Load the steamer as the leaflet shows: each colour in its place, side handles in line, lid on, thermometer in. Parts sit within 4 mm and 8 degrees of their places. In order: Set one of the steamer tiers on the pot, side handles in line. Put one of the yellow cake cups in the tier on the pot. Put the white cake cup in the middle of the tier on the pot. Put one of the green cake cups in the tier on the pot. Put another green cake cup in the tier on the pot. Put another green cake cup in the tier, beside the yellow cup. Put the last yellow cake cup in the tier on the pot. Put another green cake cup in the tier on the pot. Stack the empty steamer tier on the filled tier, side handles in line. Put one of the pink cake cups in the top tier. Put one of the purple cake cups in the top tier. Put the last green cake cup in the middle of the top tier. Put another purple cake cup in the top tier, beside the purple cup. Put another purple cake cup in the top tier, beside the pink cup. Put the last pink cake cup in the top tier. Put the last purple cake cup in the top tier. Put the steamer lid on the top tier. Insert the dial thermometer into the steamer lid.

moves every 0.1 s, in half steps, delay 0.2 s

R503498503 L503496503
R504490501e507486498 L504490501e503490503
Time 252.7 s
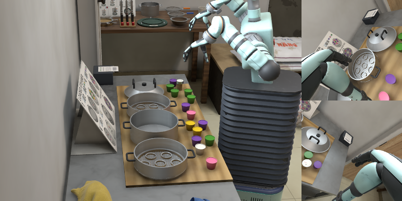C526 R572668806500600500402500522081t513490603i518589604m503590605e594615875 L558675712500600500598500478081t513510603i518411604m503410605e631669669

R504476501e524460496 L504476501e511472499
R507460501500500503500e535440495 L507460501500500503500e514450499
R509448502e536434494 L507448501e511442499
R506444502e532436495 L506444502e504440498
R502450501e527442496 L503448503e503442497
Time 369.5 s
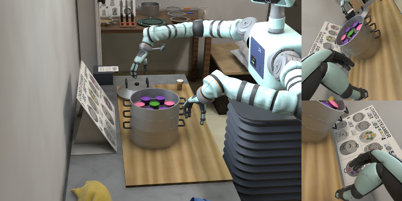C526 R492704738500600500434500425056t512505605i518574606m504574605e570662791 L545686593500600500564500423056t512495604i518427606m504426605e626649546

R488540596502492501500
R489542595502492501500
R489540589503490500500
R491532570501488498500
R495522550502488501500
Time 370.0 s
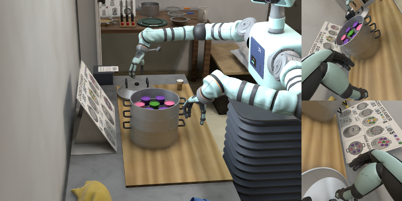C526 R489716764500600500441500419056t512505605i518574606m504574605e572667792 L546686593500600500564500423056t512495604i518427606m504426605e626649546

R497508526502492501500
R502500507
R503496500
hold
R503502500t500502500m500497500
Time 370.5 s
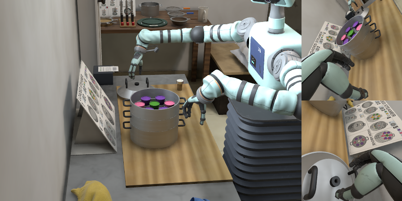C526 R488719771500600500446500416056t513505605i518574606m504574605e570669789 L545686593500600500564500423056t512495604i518427606m504426605e626649546

R503528500t500508500i500494500m500495500
R503552497t500510500i500490500m500495500
R503548497502502501500t500504500m500495500
R503530500t500504500i500496500m500495500
R504514501t500501500i500498500m500498500
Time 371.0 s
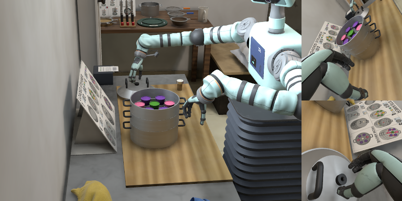C526 R488728771500600500446500416042t513513605i518565606m504569606e570673787 L545686593500600500564500423056t512495604i518427606m504426605e626649546

Rt501508499i500495499m500497499
Rt500500499i500499500m500499500
Rt500501500i500501500m500498500
Rt500498500
hold
R501496498
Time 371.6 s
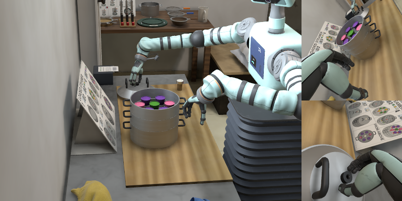C526 R488731771500600501445500416036t513515604i518563606m504564605e570674786 L545686593500600500564500423056t512495604i518427606m504426605e626649546

hold
R501496498
hold
R503496500
hold
R504498501t500505500i500494500m500495500
R503500503498498499500
R503500503i500494500m500495500
Rt500504501i500494500m500495500
Rt500503500i500494500m500495500
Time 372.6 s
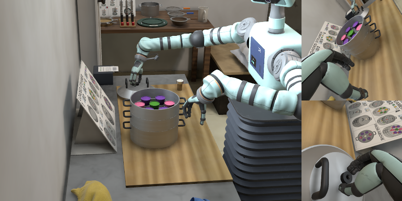C526 R488731771500600500446500416028t513519604i518559606m504560605e569674785 L546686593500600500564500423056t512495604i518427606m504426605e626649546

Rt500504500i500493500m500495500
Rt500505500i500493500m500495500
Rt499500500i500497499m500495500
Rm500495500
Rt500505499i500493498m500499499
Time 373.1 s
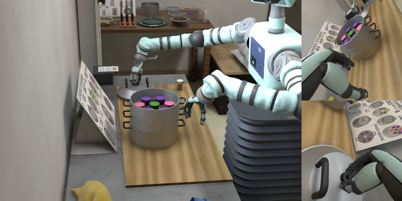C526 R488731771500600500446500416019t513522605i518554607m504553606e569674785 L546686593500600500564500423056t512495604i518427606m504426605e626649546

Rt501513497i500489497m500498498
Rt502519495i499486496m500496498
Rt502520494i499485495m500495498
hold
Rt503519494m500495498
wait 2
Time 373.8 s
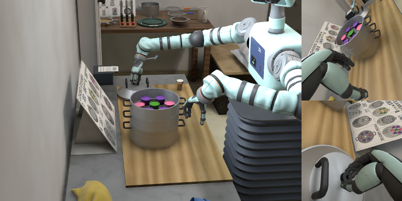C526 R488731771500600500446500416016t512524605i519552606m504551605e569674785 L545686593500600500564500423056t512495604i518427606m504426605e626649546

hold
R504492501
R504480501
R503460500
R503440497
R503424490e505464519
R507414479e503458521
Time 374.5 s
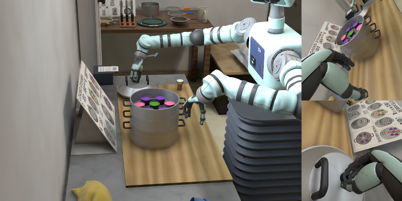C526 R488724771500600500446500416016t512524605i519552606m504551605e570671788 L545686593500600500564500423056t512495604i518427606m504426605e626649546

R510414466e503460518
R511416455
R513422446
R515428437
R517436432t504519494i498484494
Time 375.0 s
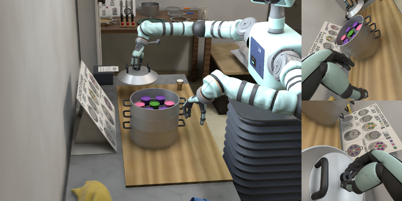C526 R490702761500600501446500416016t512524605i519552606m504551605e572660794 L545686593500600500564500423056t512495604i518427606m504426605e626649546

R518442427
R519448423
R519452420
R518456419
R519460417
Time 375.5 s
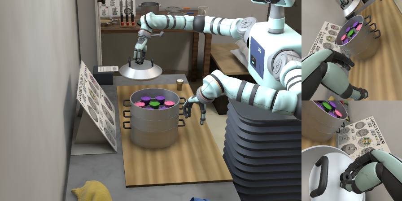C526 R494688740500600500446500416016t514523605i518552606m504550605e569654792 L545686593500600500564500423056t512495604i518427606m504426605e626649546

R520464416
R521468414
R521470414
R521472414
R521474414
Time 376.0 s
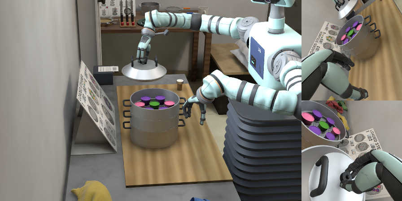C526 R499679717500600500446501416016t514523605i518552606m504550605e562650785 L545686593500600500564500423056t512495604i518427606m504426605e626649546

R521478414
R523482413
R521484411
R521488411
R523490413499502502500
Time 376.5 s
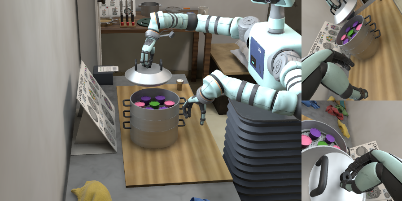C526 R503675692500600500446501416016t514523605i518552606m504550605e554647771 L545686593500600500564500423056t512495604i518427606m504426605e626649546

R521496414
R521500414
R521506421
R518512434
R513518453
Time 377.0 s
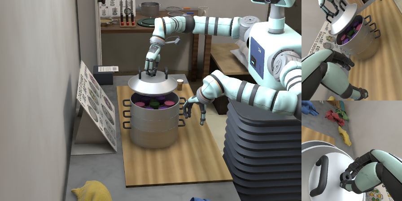C526 R508675667500600500445501416016t514523605i518552606m504550605e548645754 L545686592500600500564500423056t512495604i518427606m504426605e626649546

R509522474
R506516489t501520493m500497499
R504504498
hold
hold
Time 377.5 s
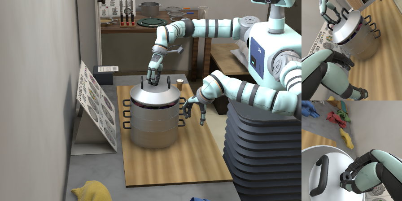C526 R510680660500600500445500416015t513524605i518552606m503550605e547648748 L545686593500600500564500423056t512495604i518427606m504426605e626649546

hold
hold
R502496504
R503496505
hold
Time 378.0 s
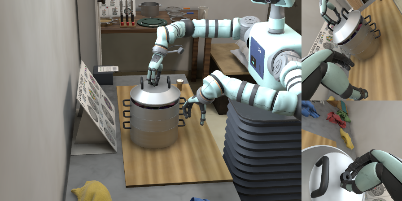C526 R510680660500600500445500416015t513524605i518552606m503550605e547648748 L545686592500600500564500423056t512495604i518427606m504426605e626649546

hold
hold
R500496503497496500500
R499496502494492501500
R500504503
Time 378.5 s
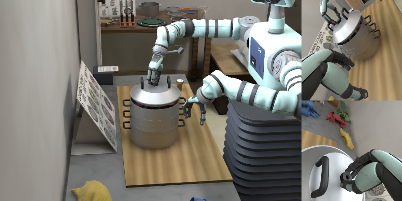C526 R510680660500600499446499416015t513524605i518552606m503550605e548649748 L545686592500600500564500423056t512495604i518427606m504426605e626649546

R503514503
R503518503
R503516503
R503512503
R502508501499500502500
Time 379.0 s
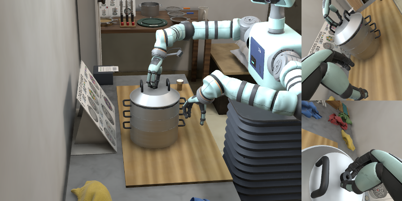C526 R509684660500600498448498414015t513524605i518552606m503550605e548651749 L545686593500600500564500423056t512495604i518427606m504426605e626649546

hold
R503498503
hold
hold
R505496504500498500500t502514496i499488496
R505496504500496500500t501505499i499496499m500499500
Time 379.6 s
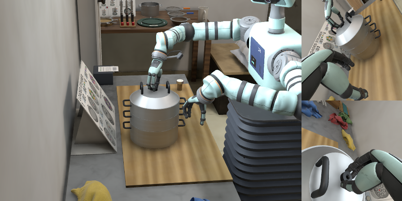C526 R510686660499600497448497414015t513524604i518552606m503551605e548653749 L545686592500600500564500423056t512495604i518427606m504426605e626649546

Rt500499500i500501500m500501500
R503496503t500499500i500501500m500502500
Rt500499500i500502500m500502500
Rt500498500i500502500m500503500
Rt500495500i500506499m500506500
R503492503t500490500i500511499m500511500
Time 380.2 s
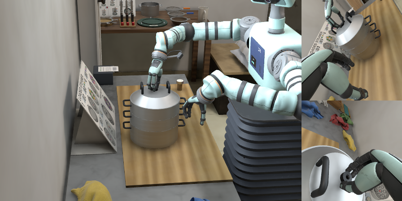C526 R510686660499600497450497414021t513521605i518555606m503553605e548653749 L545686592500600500564500423056t512495604i518427606m504426605e626649546

R505476507500498500500t500486500i500515499m500515500
R506460518500494500500t500485500i500515500m500516500
R515466551500488500500t500491500
R525484586500484500500
R530504605501486498500
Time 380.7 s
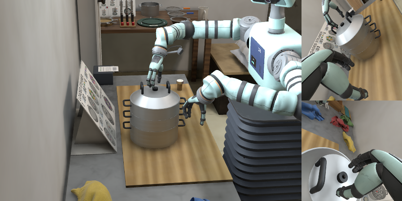C526 R511680665499600497454497411056t513505605i518573606m503572605e549650754 L545687592500600500564500423056t512495604i518427606m504426605e626649546

R530514608501488498500m500501500
R530524605501490498500
R530528602501490498500
R530530599501492498500
R530532599501492498500
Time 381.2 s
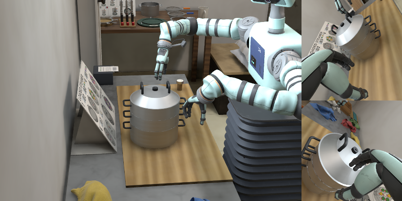C526 R519684690499600497463497407058t513504605i518575606m503574605e557653775 L545686593500600500564500423056t512495604i518427606m504426605e626649546

R530534602501492498500
R530536602501492498500
R528536601501492498500
R530536599501492498500
R530538599501492498500
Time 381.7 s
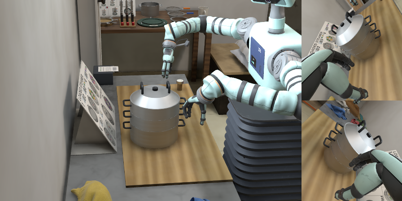C526 R527695719499600498471498404058t513504605i518575606m503574605e578656800 L546686593500600500564500423056t512495604i518427606m504426605e626649546

R528538598501492498500
R528538598501492498500
R528540598503494500500
R530540599503492500500
R528540598501492498500
